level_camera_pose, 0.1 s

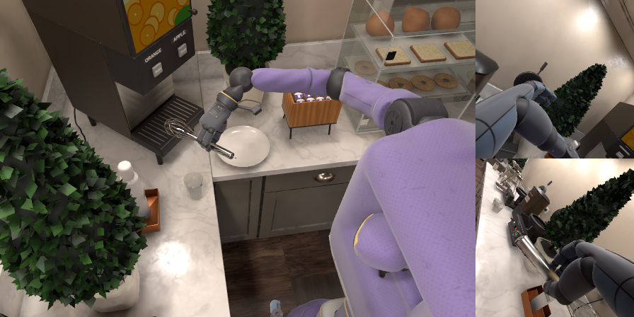R -76 784 680, -26 95 -18, -60 -30 -74, 13, tips 17 25 105, 26 54 107, 7 54 107. L 15 580 152, -33 11 94, 94 5 33, 83, tips 17 11 104, 26 -92 107, 7 -92 107. Camera 1996, 0 78 62, 100 -1 0
R481696420474595482440470426013t500500500i500500500m500500500 L504645288467511594594505533083t500500500i500500500m500500500

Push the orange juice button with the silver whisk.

R483686429475595480443469424000t503528488i500479490m500488496
